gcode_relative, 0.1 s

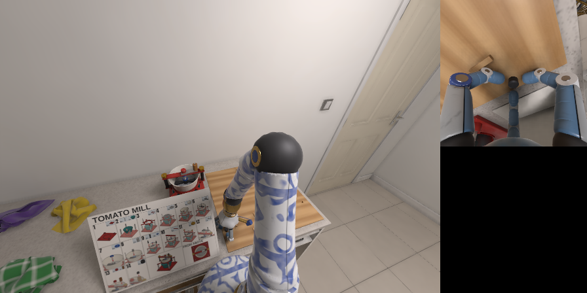R 349 -5 891, 0 9 -100, -45 89 8, 33, tips 0 -25 132, 21 12 133, -21 12 133. Base. Camera 24 125 1621, 78 -24 -57, -30 -96 0

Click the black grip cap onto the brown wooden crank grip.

G91 G1 X-0.1 Y-0.4 Z-0.2 A0.0 B0.0 C0.0 S31.9
M100 (index) -1.4 -0.5 0.0
M100 (middle) 1.1 -0.6 -0.1
